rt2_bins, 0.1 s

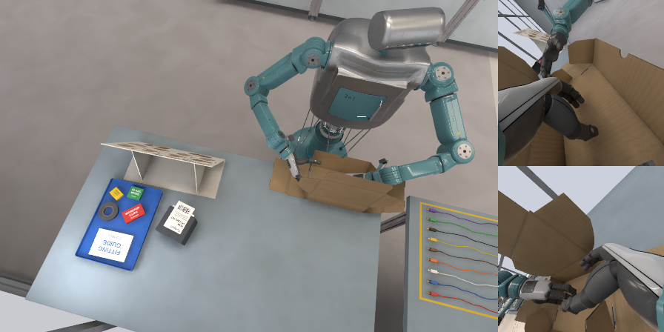R 476 -113 964, -2 100 -7, 96 0 -28, 76, tips 15 0 124, 21 93 125, 7 91 125. L 470 33 892, 1 0 -100, -10 100 0, 54, tips 17 -13 125, 21 -83 125, 4 -82 125. Base. Camera 978 -316 2056, -39 -7 -92, -24 97 3

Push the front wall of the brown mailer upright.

0 128 128 128 128 128 128 43 128 128 128 128 128 128 127 129 128 124 126 150 128 128 128 111 127 129 127 128 128 128 128 128 128 128 128 128
